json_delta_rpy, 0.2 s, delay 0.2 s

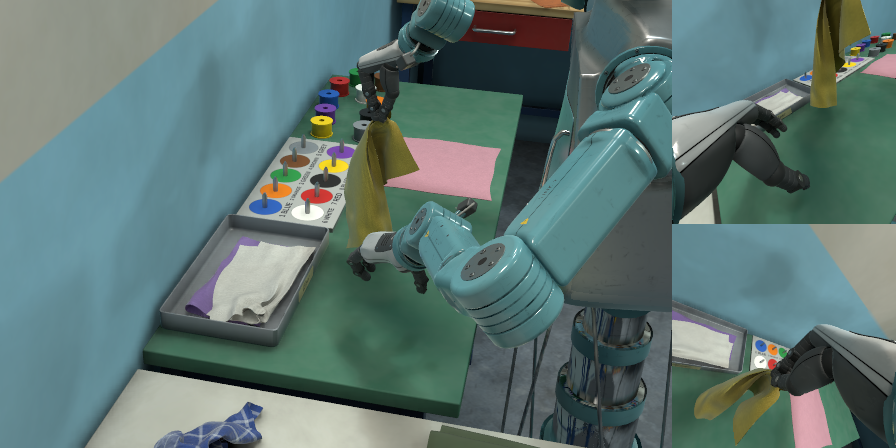R 413 -102 289, 2 -6 -100, 84 -55 5, 0, tips 14 37 124, 21 43 123, 4 48 125. L 351 88 99, -13 -44 -89, -95 33 -2, 75, tips 15 -2 125, 21 -92 126, 4 -92 125. Base. Camera 229 1361 917, 15 -86 -49, -98 -18 2

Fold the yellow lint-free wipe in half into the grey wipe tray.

{"right": {"position": {"x": 1.2, "y": -2.4, "z": -0.5}, "rotation": {"roll": 0.0, "pitch": -0.1, "yaw": -3.3}}, "left": {"position": {"x": 5.0, "y": -7.2, "z": 3.1}, "rotation": {"roll": -3.0, "pitch": 1.3, "yaw": 2.0}, "grip": 0.84, "thumb": {"thumb_x": 0.0, "thumb_y": 1.6, "thumb_z": 0.0}}}
